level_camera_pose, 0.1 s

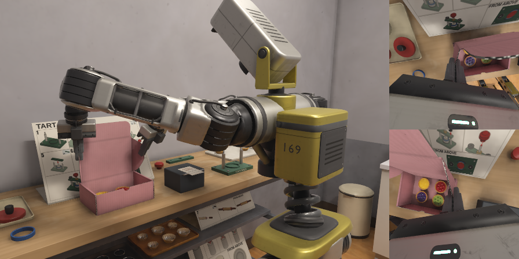R -195 281 1093, -46 85 26, 47 -1 88, 1. L -378 259 954, -7 98 19, 96 1 30, 1. Base. Camera 434, 0 18 98, 100 0 0
R451570523454585526547499588001 L405565489493598519596501530001 B500500500

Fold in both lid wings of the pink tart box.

R451571521456583535561499580000 L408565488488597522590501544000
